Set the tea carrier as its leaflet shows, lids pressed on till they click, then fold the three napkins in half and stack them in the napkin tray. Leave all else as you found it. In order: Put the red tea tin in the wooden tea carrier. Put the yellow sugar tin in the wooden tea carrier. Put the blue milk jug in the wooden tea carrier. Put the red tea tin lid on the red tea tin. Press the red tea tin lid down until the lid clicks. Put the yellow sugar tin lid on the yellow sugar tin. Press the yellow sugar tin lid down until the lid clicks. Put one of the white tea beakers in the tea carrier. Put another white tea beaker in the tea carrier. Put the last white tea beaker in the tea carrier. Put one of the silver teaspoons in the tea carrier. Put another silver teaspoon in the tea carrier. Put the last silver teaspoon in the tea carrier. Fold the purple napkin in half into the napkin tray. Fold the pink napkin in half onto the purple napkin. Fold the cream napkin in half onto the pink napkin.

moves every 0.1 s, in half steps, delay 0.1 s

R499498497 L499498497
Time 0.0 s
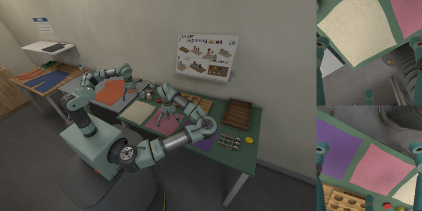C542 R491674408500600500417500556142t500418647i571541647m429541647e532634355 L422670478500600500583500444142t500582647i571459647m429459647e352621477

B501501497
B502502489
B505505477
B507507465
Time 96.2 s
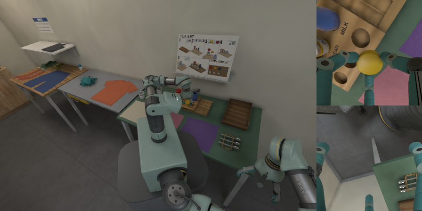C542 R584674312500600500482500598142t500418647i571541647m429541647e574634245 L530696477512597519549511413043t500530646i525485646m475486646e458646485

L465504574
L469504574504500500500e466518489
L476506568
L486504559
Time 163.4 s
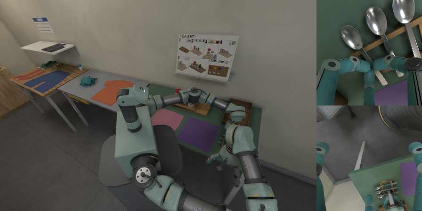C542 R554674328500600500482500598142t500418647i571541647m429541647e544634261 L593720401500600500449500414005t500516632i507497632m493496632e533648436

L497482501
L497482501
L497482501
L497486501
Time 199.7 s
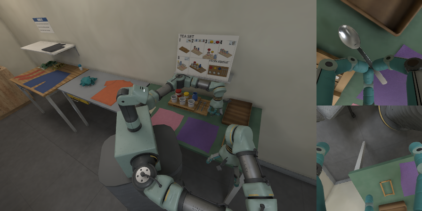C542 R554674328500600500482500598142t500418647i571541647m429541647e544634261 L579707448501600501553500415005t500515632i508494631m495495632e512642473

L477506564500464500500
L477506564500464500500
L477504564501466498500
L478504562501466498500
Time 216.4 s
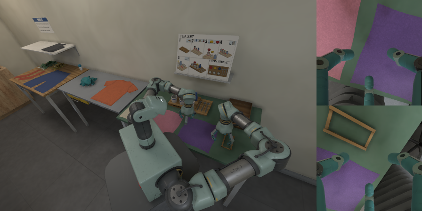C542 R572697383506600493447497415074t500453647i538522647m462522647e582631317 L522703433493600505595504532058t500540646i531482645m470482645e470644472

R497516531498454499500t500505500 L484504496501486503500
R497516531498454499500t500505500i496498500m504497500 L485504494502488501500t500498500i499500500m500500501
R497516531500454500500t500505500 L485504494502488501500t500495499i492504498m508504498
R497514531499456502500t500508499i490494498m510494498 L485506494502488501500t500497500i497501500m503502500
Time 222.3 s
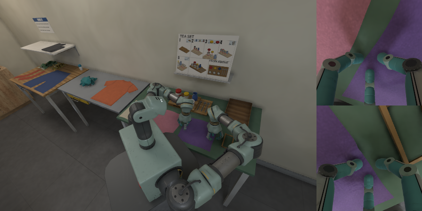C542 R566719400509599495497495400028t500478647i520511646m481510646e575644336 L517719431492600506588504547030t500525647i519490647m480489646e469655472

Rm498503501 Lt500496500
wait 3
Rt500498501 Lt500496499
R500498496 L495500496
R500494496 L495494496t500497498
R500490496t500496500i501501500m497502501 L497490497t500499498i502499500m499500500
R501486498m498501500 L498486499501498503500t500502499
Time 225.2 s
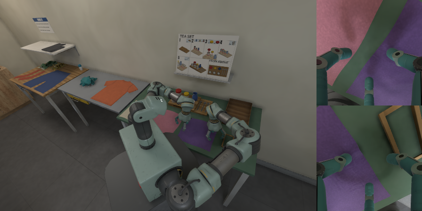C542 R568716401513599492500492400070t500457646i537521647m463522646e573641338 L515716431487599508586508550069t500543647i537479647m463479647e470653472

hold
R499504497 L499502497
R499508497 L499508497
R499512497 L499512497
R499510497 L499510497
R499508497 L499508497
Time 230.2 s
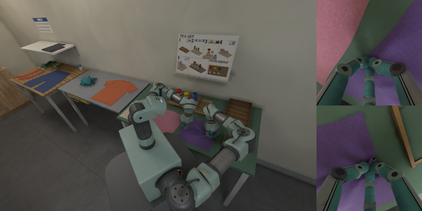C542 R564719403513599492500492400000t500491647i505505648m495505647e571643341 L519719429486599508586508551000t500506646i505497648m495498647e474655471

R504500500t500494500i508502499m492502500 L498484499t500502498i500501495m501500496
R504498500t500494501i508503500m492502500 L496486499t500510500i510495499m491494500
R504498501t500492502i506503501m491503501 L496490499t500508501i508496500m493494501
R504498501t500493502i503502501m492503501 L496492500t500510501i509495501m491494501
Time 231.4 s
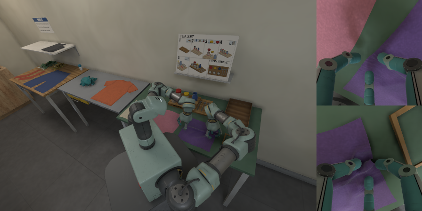C542 R567719405513599492500492400032t500475646i518511647m477512646e570643342 L517717430486599508586508551036t500526646i522487647m477487647e473653471

R504500500t500492501i504502500m495503501 L496496499t500505500i505497500m495497500
R504500500t500494501 L496496499
R504500500t500494501i503502500m495504500 L496498500t500505500i504498500m495497500
R504500500t500496501i498499500m499502500 L496498500i503498500
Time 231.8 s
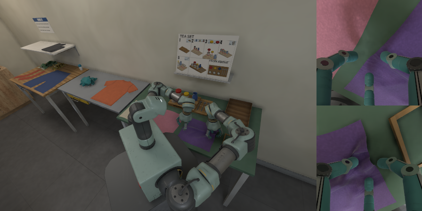C542 R567719405513599492500492400041t500469646i522513647m474514647e570643342 L517717431486599508586508551047t500531647i527484647m473484647e472653472

R504500500i498499499m499501500 L496498500t500505500i505497500m496497500
R506500500t500499500i500500499m501500500 L496496499t500504500m497498500
R506500500i505503500m499500500 L496496499t500505500i505497500m495497500
R506500500i506504500 L496496499t500504500
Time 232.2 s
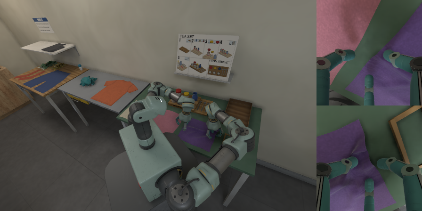C542 R568719405513599492500492400042t500469646i521512646m473516646e570643342 L516717431486599508586508551058t500537647i532481647m468481647e471653472

R504500500 L496496500t500505500i505498500m495497500
Ri503501500m501499500 L496498500i503498500
hold
Rt500503499i496497499m505497499
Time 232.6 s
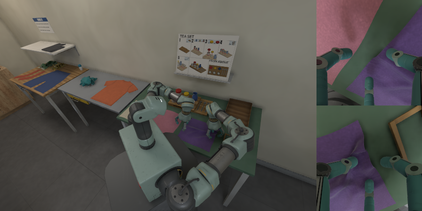C542 R569719406513599492500492400048t500468646i527516646m471517646e570643343 L515716431486599508586508551069t500542647i536479647m463479647e470653472

Rt500508498i489494497m511494497
Rt500512496i484491494m516490494 L499496497
Rt500509498i489494496m512493496
Rt500493502i510506503m492504503
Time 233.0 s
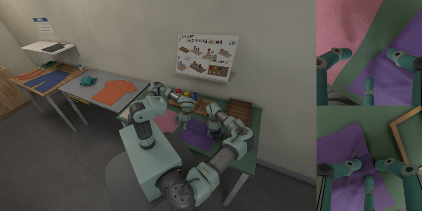C542 R569719406513599492500492400024t500478643i515509642m483510643e570643343 L515717431486599508586508551070t500543647i537479647m463478647e470653472

hold
Rt500491503i512507504
Rm495503501
Rt500496501m496502501
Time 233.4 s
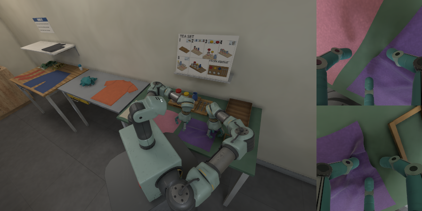C542 R569719406513599492500492400043t500471646i526515646m475514646e570643343 L515716431486599508586508551070t500543647i537479647m463478647e470653472

Rm496502501
Rt500495501m497502501 L501498498
R499494497m496503501 L507498498
R499490497 L516500498
R499484497t500497501 L516504498
R499480497t500499500i501501500 L510506497
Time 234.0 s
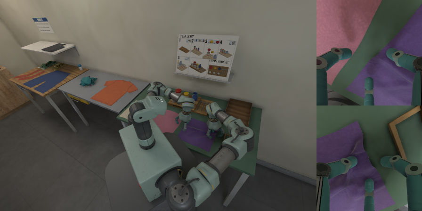C542 R569718406513599492500492400049t500467647i527516647m472517647e570643343 L516717431486599508586508551070t500543647i537479647m463478647e471653472

R498482495t500501500m501499500 L501506496
R497486492t500499500i503502500m499500500 L499506497
R495492490 L499504497
R496494488t500497500i503502500m497502500 L499504497
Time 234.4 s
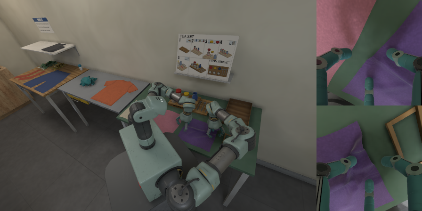C542 R569716406513599492500492400051t500466647i528517647m471517647e570641342 L518718431486599508586508551070t500543647i537479647m463478647e472654471

R495496485t500497500i503502500
R495496485t500497500m497502500 Lt500499500i499501500m501501500
R496498483t500496500i504502500m497502500 Lt500495499i494504499m506504499
R496498483 L499498497t500489498i486508497m514508497
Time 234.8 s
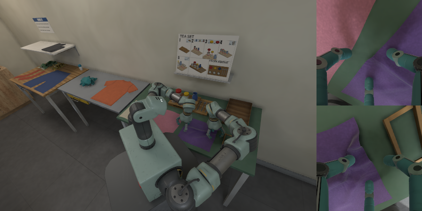C542 R568716404513599492500492400058t500463647i532519647m468519647e571640341 L518719431486599508586508551069t500542647i537479647m463478647e472654471

R495498485t500496500i504502500m497502500 L501498496t500480494i476514491m525515491
R494496487m497502500 Lt500479494i475514490m525515490
R495496490 L501498496t500507502i509495503m491495503
R497496490t500499500 L501498496t500515505
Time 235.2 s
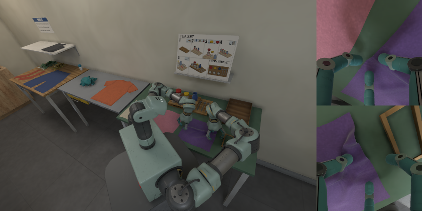C542 R567716402513599492500492400067t500458647i536521647m465521647e572640339 L518719431486599508586508551022t500523641i515491640m485492640e472654471

hold
hold
hold
Lt500501500i499500500m501500500
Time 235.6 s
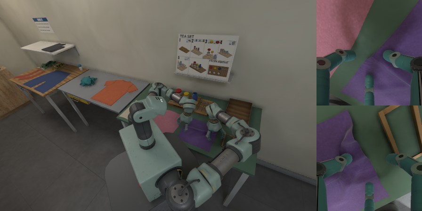C542 R567715401513599492500492400069t500458647i536521647m464521647e573640338 L518719431486599508586508551056t500536646i531482646m469482646e473654471

Lt500495500i493504499m507504499
L501498498t500490498i487508496m513508496
Lt500500501i501499500m499499500
Lt500502501i504498502m496497502
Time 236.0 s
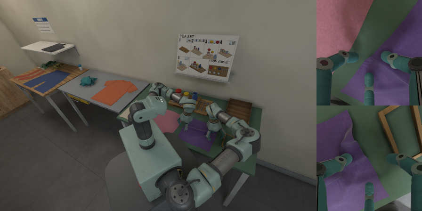C542 R567716401513599492500492400069t500458647i536521647m464521647e573640338 L518719431486599508586508551040t500530645i524486644m477487644e473654471

Lm494496502
L501498496t500500501i500500501m500500501
L501498496i499500500m500501500
hold
L501498496t500501500
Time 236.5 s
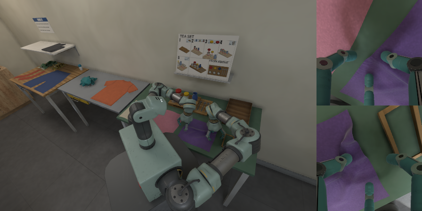C542 R567715401513599492500492400069t500458647i536521647m464521647e573640338 L518719431486599508586508551049t500531647i528483647m472484647e473654471

hold
Lt500502500
hold
hold
L499498497
hold
hold
L499500497t500502500
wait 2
Lm500499500
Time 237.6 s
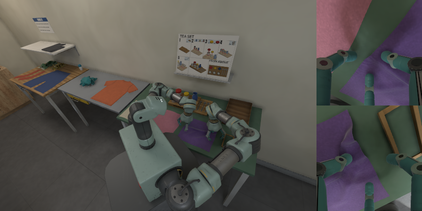C542 R567715401513599492500492400069t500458647i536521647m464521647e573640338 L519719431486599508586508551049t500532646i528483647m472484646e473654471

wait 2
L501498498497502501500t500502501
L501498498495502502500m500499501
L501498498494500504500
L501500498494500504500t500502501
L501500496494500504500m500501500
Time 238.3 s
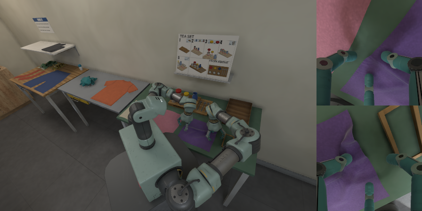C542 R567715401513599492500492400069t500458647i536521647m464521647e573640338 L519719431485599505586510551050t500532646i528483647m472483647e473655471

Lt500501501i499501500m501501500
L498502495t500496499i493504498m508505497
L496502494t500489497i485509495m516509494
L494502493t500480493i475515488m525515488
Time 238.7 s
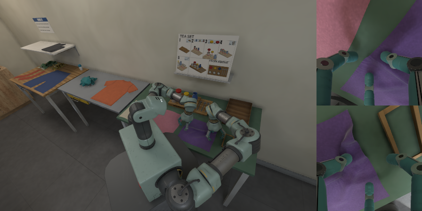C542 R567716401513599492500492400069t500458647i536521647m464521647e573640338 L519719431484599503586512550042t500530646i524486646m476486646e473655471

L494500493t500479492i476514487m524514487
L493498495t500507503i510495505m490494505
Lt500512506i516490509m484490509
L495498496t500512506
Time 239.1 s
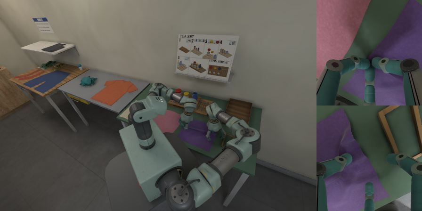C542 R567715401513599492500492400069t500458647i536521647m464521647e573640338 L518719430484599503586513550014t500519643i512494642m488494642e473655471

L495498496t500503502i504497503m496498503
L495500496t500500501i501500501m499500501
L495500496
Lt500502501
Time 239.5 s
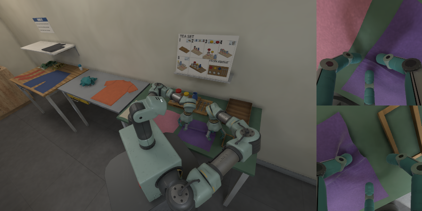C542 R567715401513599492500492400069t500458647i536521647m464521647e573640338 L518719430484599503586512550031t500522646i521488647m479488647e472655471

L495500496
Li499500500
Lt500503501
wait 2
R499498497t500501500
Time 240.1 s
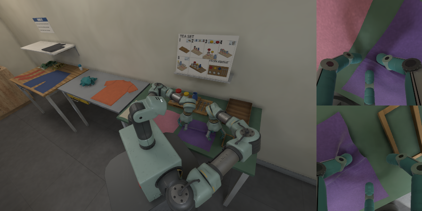C542 R567715401513599492500492400069t500458647i536521647m464521647e573640338 L517719430484599503586512550031t500523646i520488647m479489647e472655471

R496498499i499500500m501499500
R496498499499500502500t500506499i493496499m507496499
R494498500497500501500t500504500i497498500m503498500
R494498500497500503500t500507498i492495498m508495498
R493498502495500502500t500516496i482490495m518489494
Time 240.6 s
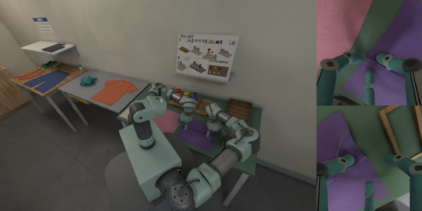C542 R567716401513599491500491400059t500462647i532519646m468519647e573640339 L517719430484599503586512550031t500523646i520488647m479489647e472655471

R493498502t500503499i497498499m504498499
R493498502497500503500t500508499i491495498m509495498
R494496500t500494502i507504503m492505503
R496496500497500501500t500496502m494503503
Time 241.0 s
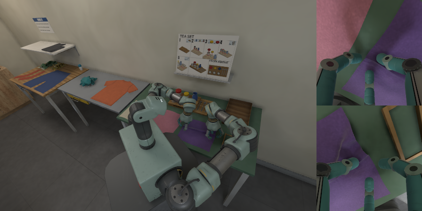C542 R566716401511599489500488401036t500472645i522513644m478513644e571640341 L517719430484599503586512550031t500523646i520488647m479489647e472655471

R496498500497500501500 Lt500502502
Rm498501501
R496504499
R497508497 Lt500500501i499501500m501500500
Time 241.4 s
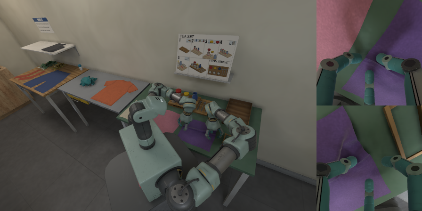C542 R565716402510599487500487401050t500467647i529517646m472516647e570640342 L517719430484599503586512550031t500523647i520488647m479489647e472655471

R499512497 L498504495t500499500m502500500
R499510497 L497504492t500498500i497501500m503501500
R499510497 L495504490t500493498i493504497m507504497
R499506497 Lt500486494i484509492m515509492
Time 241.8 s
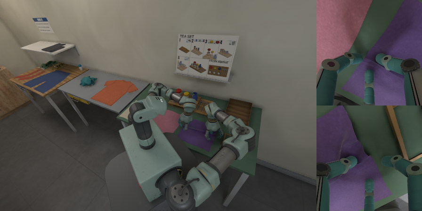C542 R565718402510599487501487401050t500467647i529517646m472516647e570641342 L518719430485599503586512550027t500522647i518489647m481489647e472655471

L495502490t500478489i475514484m525514484
Rm501499500 L499500491t500475485i471517477m529517478
R500500496t500505499i494496499m507496498 L499498491t500481488
R498502493t500511497i486492495m515491494 Lt500481488i476514481
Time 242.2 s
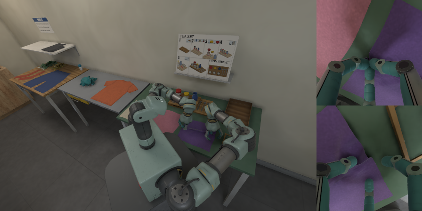C542 R565718402510599487501487401049t500467646i529517646m472516647e570642342 L517720428484599503586513550000t500508641i506496640m496499638e473656471

Rt500521492i475485488m526486487 L498498493t500480487i475515479m521511483
R497498492t500522491i474485486m525486486 L498498493t500479486i475515478m522512482
Rt500493504i509505505m489506506 L499498491i474515477
R497496492t500487507i515509509m483510510 L499496491t500478485m523512480
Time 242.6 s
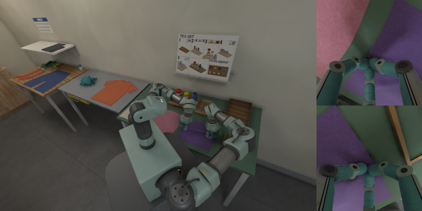C542 R565719401510599487501487401000t500489639i507502637m495502636e571642342 L517720427484599503586513550000t500508642i506496641m496499639e473656471

L499496491i474516476
R498498493t500498501i504503502m495503502 L499498491
R498500495t500501500i501501501 L499498491i473516476
R497500492t500480503i498499501m502499500 L499498491
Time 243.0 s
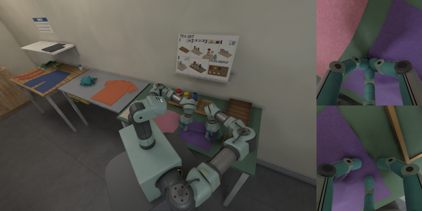C542 R564719400510599487500487401033t500476646i521512646m479512646e571642341 L517720426484599503586513550000t500508642i506496641m496499639e474656470

Rt500467500 L498498493
R497500492t500477500
R497504497t500494500
Rt500511501
